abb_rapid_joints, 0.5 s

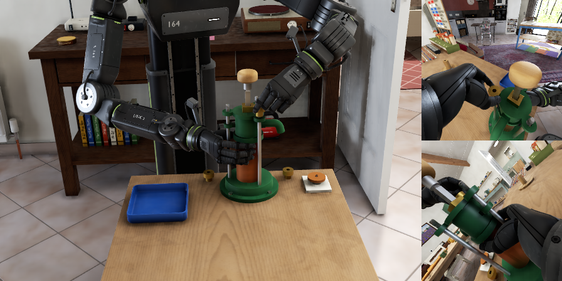R joints 12 20 -38 93 -30 0 143, 543 3 122, 30 96 0, 96 -30 0, 49, tips 13 11 105, 18 73 107, 3 72 106, -11 73 103, -24 74 92. L joints 72 23 -66 62 110 -66 -8, 588 14 223, -46 -42 -79, -67 74 0, 10, tips 12 -24 104, 13 -56 105, 5 -37 58, -8 -34 53, -17 -33 48. Torso joints 719. Base. Camera 1574 -374 649, -87 24 -43, 29 96 -4
T_ROB_R: MoveAbsJ [12.1,20.1,-37.6,92.9,-30.4,-0.4,143.4], vmax, fine, tool0;
T_ROB_R: g_MoveTo 49.0;
T_ROB_R: Set_thumb [12.8,10.7,104.5];
T_ROB_R: Set_index [17.8,72.6,107.3];
T_ROB_R: Set_middle [3.4,72.0,105.8];
T_ROB_R: Set_ring [-10.7,72.8,102.7];
T_ROB_R: Set_little [-23.6,73.8,92.2];
T_ROB_L: MoveAbsJ [71.5,22.8,-65.9,61.6,110.0,-66.4,-8.2], vmax, fine, tool0;
T_ROB_L: g_MoveTo 9.9;
T_ROB_L: Set_thumb [12.4,-23.8,103.8];
T_ROB_L: Set_index [12.9,-56.1,104.9];
T_ROB_L: Set_middle [5.4,-36.5,58.2];
T_ROB_L: Set_ring [-8.3,-33.8,52.6];
T_ROB_L: Set_little [-17.4,-33.1,47.7];
Set_torso [718.7];
Set_base [0.0,0.0,0.0];

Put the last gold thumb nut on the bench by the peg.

T_ROB_R: MoveAbsJ [12.2,20.3,-37.5,92.7,-30.3,-0.3,143.5], vmax, fine, tool0;
T_ROB_R: g_MoveTo 34.0;
T_ROB_R: Set_thumb [14.8,56.7,85.5];
T_ROB_R: Set_index [17.8,60.6,107.3];
T_ROB_R: Set_middle [3.0,52.0,101.2];
T_ROB_R: Set_ring [-10.1,64.9,101.6];
T_ROB_R: Set_little [-22.6,73.8,92.2];
T_ROB_L: MoveAbsJ [71.9,31.2,-72.2,77.9,101.1,-50.2,15.3], vmax, fine, tool0;
T_ROB_L: g_MoveTo 0.0;
T_ROB_L: Set_thumb [14.4,-42.4,97.0];
T_ROB_L: Set_index [15.8,-37.0,98.4];
T_ROB_L: Set_middle [5.5,-36.6,53.8];
T_ROB_L: Set_ring [-8.2,-33.6,48.8];
T_ROB_L: Set_little [-17.6,-33.2,43.9];
